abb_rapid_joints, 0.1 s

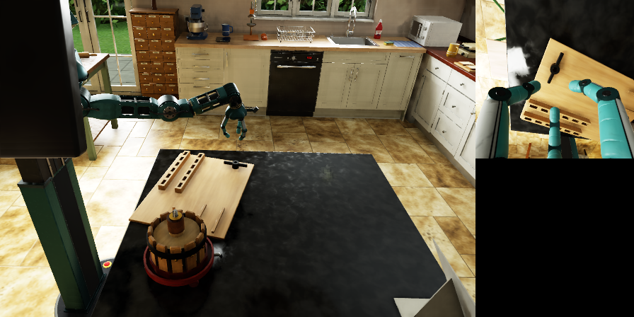R joints -20 74 33 31 -82 129, 661 275 195, 0 0 -100, -28 -96 0, 54, tips 0 -35 152, 31 18 152, -31 18 152. Torso joints 728. Base. Camera 754 -1160 952, -5 85 -53, 100 7 2
MoveAbsJ [-20.3,74.1,33.0,31.4,-81.8,129.2], vmax, fine, tool0;
g_MoveTo 54.4;
Set_thumb [0.0,-35.3,152.3];
Set_index [30.9,17.9,152.3];
Set_middle [-30.7,17.7,152.1];
Set_torso [727.8];
Set_base [0.0,0.0,0.0];

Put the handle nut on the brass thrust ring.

MoveAbsJ [-20.2,74.0,32.9,31.4,-81.7,129.1], vmax, fine, tool0;
g_MoveTo 54.1;
Set_thumb [0.0,-35.1,152.3];
Set_index [31.6,18.0,152.3];
Set_middle [-30.3,17.8,152.0];
Set_torso [700.1];
Set_base [-0.1,0.0,0.0];
